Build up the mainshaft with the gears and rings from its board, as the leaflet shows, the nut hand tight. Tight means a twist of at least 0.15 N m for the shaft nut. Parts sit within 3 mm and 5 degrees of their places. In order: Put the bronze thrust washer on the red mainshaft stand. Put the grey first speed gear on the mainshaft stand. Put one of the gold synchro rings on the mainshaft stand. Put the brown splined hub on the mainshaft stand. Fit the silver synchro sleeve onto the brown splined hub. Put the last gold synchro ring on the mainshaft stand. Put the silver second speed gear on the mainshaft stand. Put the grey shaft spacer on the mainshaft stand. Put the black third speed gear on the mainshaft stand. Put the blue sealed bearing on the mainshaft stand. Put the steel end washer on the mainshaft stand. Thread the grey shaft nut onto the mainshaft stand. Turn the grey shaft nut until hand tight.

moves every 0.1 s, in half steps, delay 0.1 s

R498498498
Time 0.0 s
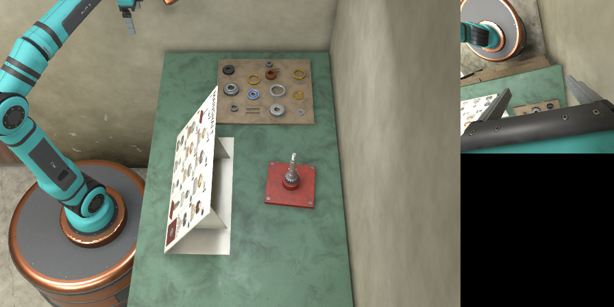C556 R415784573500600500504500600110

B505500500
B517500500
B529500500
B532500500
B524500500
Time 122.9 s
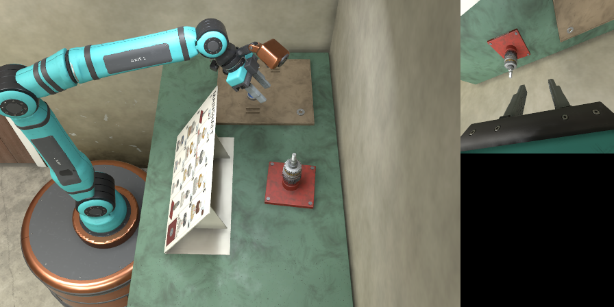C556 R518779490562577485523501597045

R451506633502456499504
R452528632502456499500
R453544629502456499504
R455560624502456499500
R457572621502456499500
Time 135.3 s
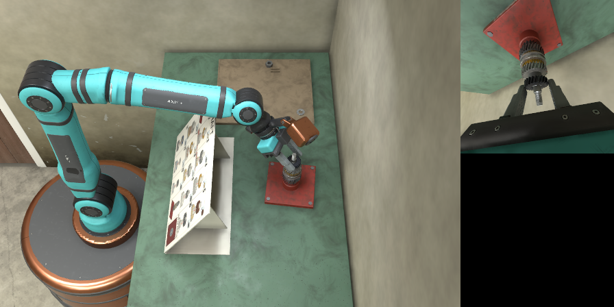C556 R540815451559575470545500589053

hold
R493492504
R483482509
R468466517
R453450524
R450430538500496500500
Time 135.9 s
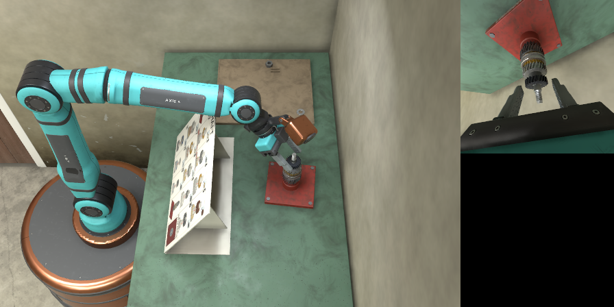C556 R538813452559575470545500589059

R456416555500490500500
R468404572500484500500
R478400585500480500500
R484398596501476499500
R487402604501472499500
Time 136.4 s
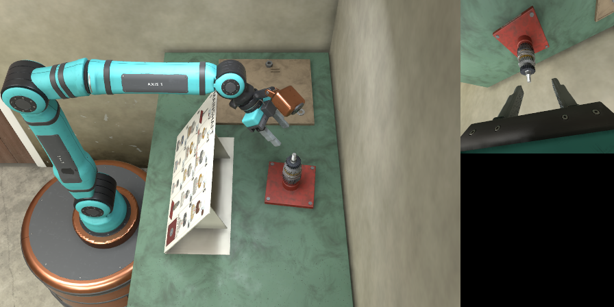C556 R529795464561575475538501593059

R485412612502470499500
R483424622500468497500
R479446630500466497500
R476470637501464497500
R472502636502464499500
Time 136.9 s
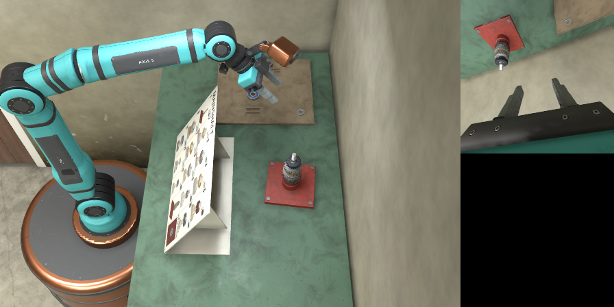C556 R526777489566574489516500599059

R470532632502464499500
R470562620502464499500
R468586608502464499500
R470602596502464499497
R470612584502466499500
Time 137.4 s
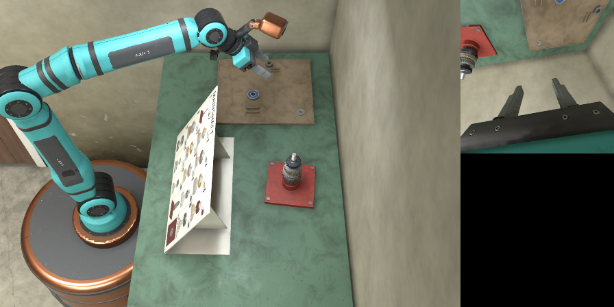C556 R520785517567574506490501599059

R472618573502468500500
R473624565502472500500
R474626559502474498500
R475626552502478500500
R477616545502484500500
